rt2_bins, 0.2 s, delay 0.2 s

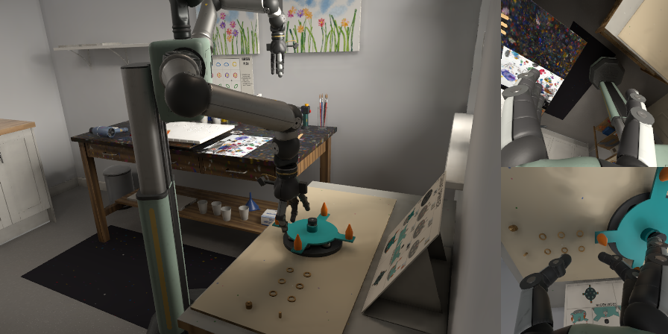R 370 -447 967, 2 1 -100, 49 87 2, 41, tips 0 -30 145, 23 94 137, 0 29 146, -23 94 136. L 425 388 1310, 0 0 -100, 0 -100 0, 126, tips 0 76 145, 23 -74 147, 0 -74 147, -23 -74 147. Base. Camera 267 -1434 1491, 0 94 -33, 100 -2 -5

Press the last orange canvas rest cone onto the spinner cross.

0 113 109 134 128 128 128 115 128 127 128 128 129 128 128 129 128 128 130 127 128 128 128 128 128 128 0 128 128 128 128 128 128 128 128 128 128 128 128 128 128 128
